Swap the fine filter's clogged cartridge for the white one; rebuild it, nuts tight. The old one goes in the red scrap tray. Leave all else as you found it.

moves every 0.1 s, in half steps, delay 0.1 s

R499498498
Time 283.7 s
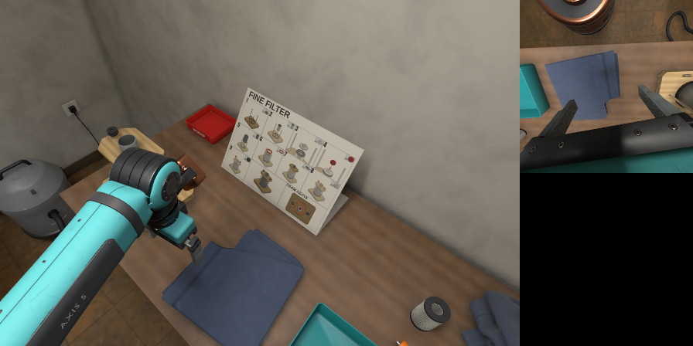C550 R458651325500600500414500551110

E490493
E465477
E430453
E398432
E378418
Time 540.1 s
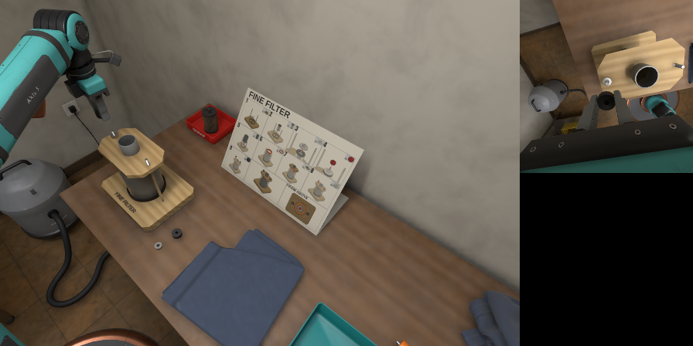C550 R394637416499600500575501434027

R504498499
R503498497
hold
hold
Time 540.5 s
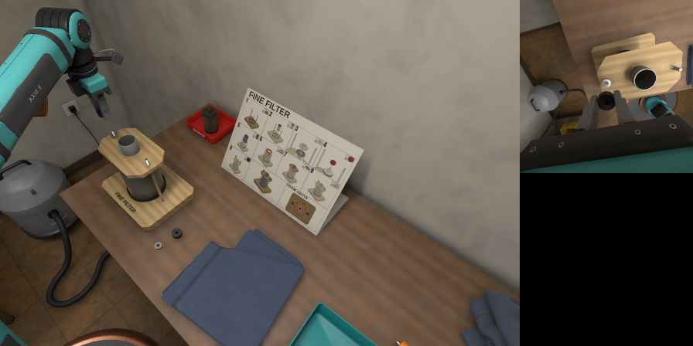C550 R395637417499600500575500434027

hold
R500520497
R502544499500498500500
R502564499
R503564497
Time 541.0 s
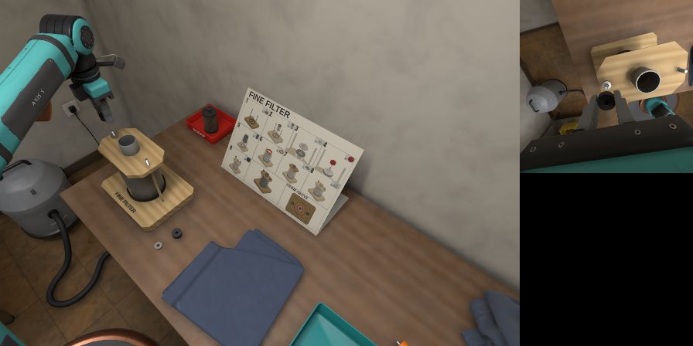C550 R395642417500600500576500435027

R502552496
R502536496
R500524497
R500518497
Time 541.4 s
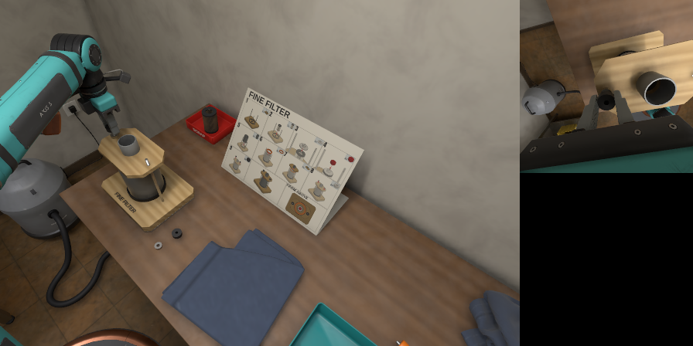C550 R395651417499600500576500435027

hold
R502502496
hold
hold
R502500496502544499500
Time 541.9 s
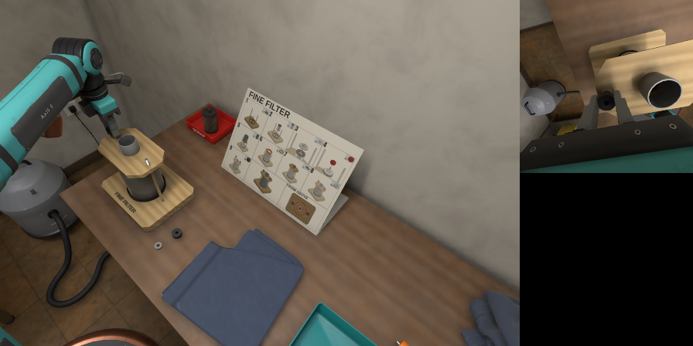C550 R395653417499600500576500434027

R502500496502588499500
R501500496500622500500
R502500497500628500500
R502500496500628500500
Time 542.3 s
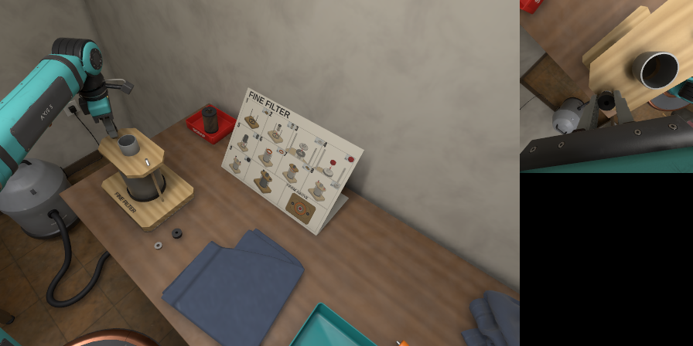C550 R395653417500600500532500405027

R500500498500628500500
R502500498500628500500
R502500498500628500500
R502500499500628500500
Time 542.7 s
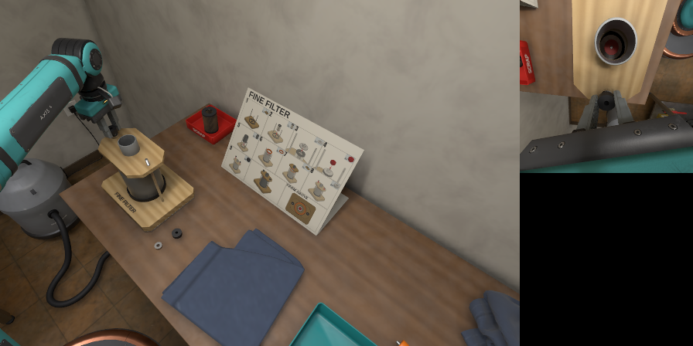C550 R395653417500600500455500411027

R502500499500628500500
R501500499500628500500
R503500499500628500500
R503500499500628500500
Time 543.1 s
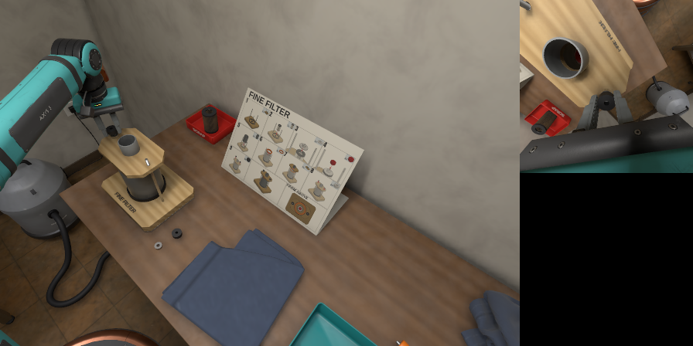C550 R395653417500600500404500470027

R502500500500628500500
R504500500500628500500
R504500499500630500500
R504500500500630500500
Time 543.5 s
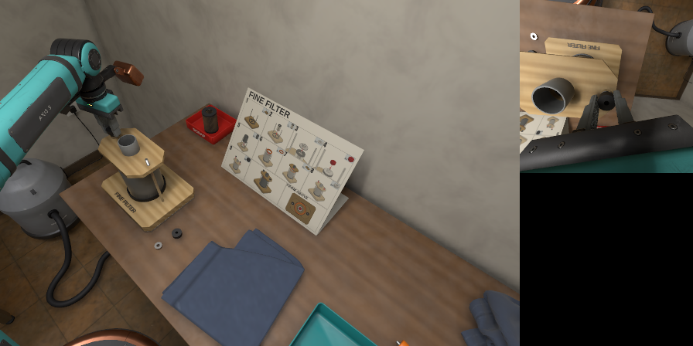C550 R395653417500600500412500548027

R504500499500628500500
R506500500500628500500
R506500499500628500500
R504500500500628500500
